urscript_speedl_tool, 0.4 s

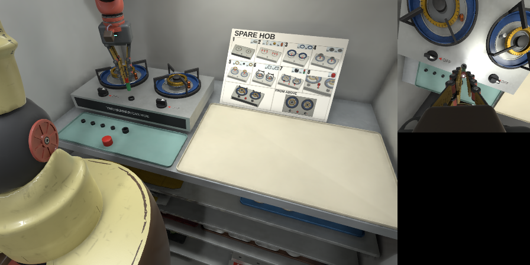R -265 397 769, -1 100 -1, 100 1 8, 11. Base. Camera 1381, -1 66 75, 100 1 0

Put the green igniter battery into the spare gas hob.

speedl(in_tool([-0.002, 0.001, 0.014, 0.00, 0.00, 0.00]), a=5)
rq_move(251)
set_base([0.000, 0.000, 0.000])
